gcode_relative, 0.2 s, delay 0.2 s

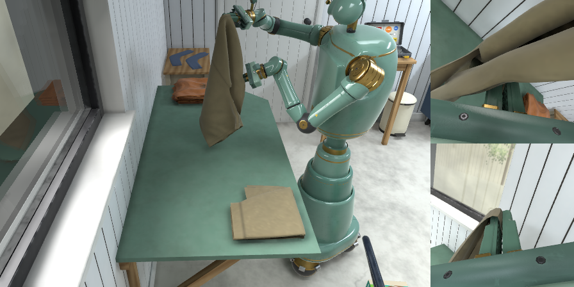R 581 -68 643, 79 59 17, 46 -75 47, 4. L 537 -21 360, 90 -14 -41, 13 -82 55, 3. Base. Camera 680 1527 1039, -3 -83 -55, -100 3 0

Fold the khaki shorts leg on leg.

T1 G91 G1 X-1.6 Y-7.4 Z-5.0 A2.1 B2.4 C-1.6 S5.9
T2 G91 G1 X0.2 Y5.2 Z0.4 A-1.0 B0.6 C0.4 S0.0
